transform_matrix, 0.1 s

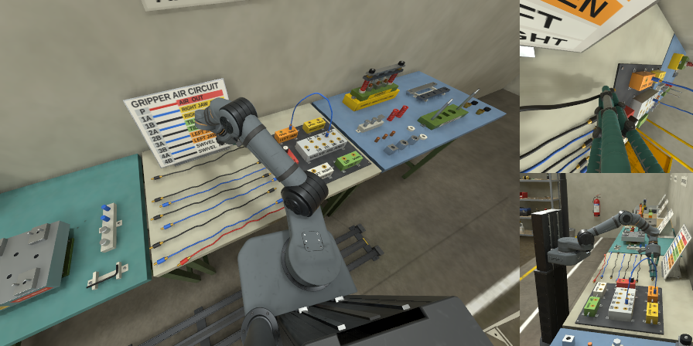R 654 58 52, 19 -61 -77, 86 -28 43, 11. Base. Head -13 55. Camera 11 153 714, 56 -13 -82, -22 -98 0
matrix: 0.474 0.861 0.186 0.654 0.744 -0.278 -0.607 0.058 -0.471 0.426 -0.772 0.052; gripper: 0.011
base: 0.000 0.000 0.000
head: -0.221 0.961

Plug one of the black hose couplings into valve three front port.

matrix: 0.602 0.781 0.167 0.653 0.741 -0.468 -0.482 0.022 -0.299 0.414 -0.860 0.075; gripper: 0.000
